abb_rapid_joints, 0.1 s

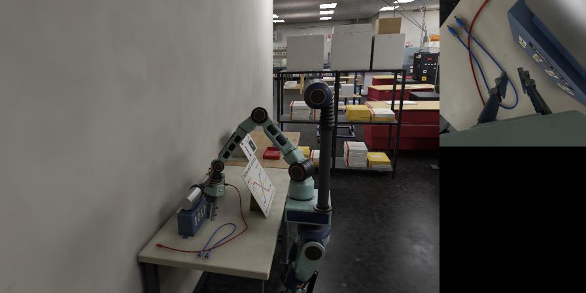R joints 25 39 40 113 -24 28 -34, 505 124 950, 11 24 -96, 88 -48 -2, 30. Torso joints 428. Base. Camera -41 1718 1819, 28 -92 -27, -96 -28 -4
MoveAbsJ [24.8,39.2,40.0,113.3,-23.5,28.2,-34.2], vmax, fine, tool0;
g_MoveTo 29.8;
Set_torso [428.0];
Set_base [0.0,0.0,0.0];

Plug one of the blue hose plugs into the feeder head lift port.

MoveAbsJ [19.3,40.7,41.1,111.2,-24.3,29.0,-34.1], vmax, fine, tool0;
